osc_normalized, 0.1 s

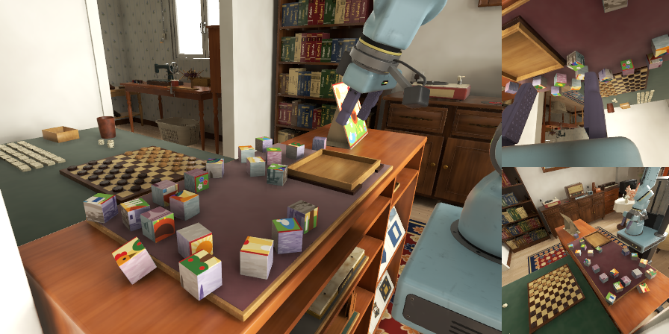R 318 134 211, 37 -7 -93, 17 98 0, 55. Base. Camera 123 633 309, 58 -74 -34, -78 -62 0

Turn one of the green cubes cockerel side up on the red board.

[-0.013, 0.091, -0.040, -0.007, -0.026, 0.011, -0.53, 0.000, 0.000, 0.000]
